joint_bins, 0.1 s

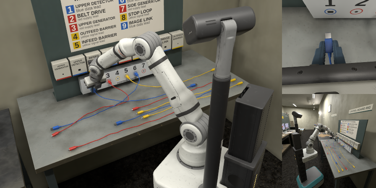R joints 2 32 93 -21 28 36, 731 -63 91, 46 -19 -87, -37 -93 0, 15. Torso joints 428. Base. Camera -336 871 936, 52 -66 -54, -81 -59 -6

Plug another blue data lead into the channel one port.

128 133 122 127 131 132 0 128 128 128 128
